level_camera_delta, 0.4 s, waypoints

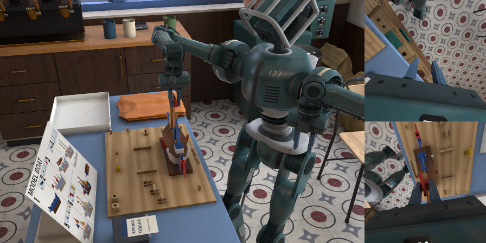R -37 653 1274, 1 100 -1, -98 1 -20, 18. L 375 655 964, 1 100 1, 83 0 -56, 32. Base. Camera 1809, -1 50 87, 100 1 0

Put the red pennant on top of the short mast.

R504511499500500501483 L500500500500500500499 B500500500
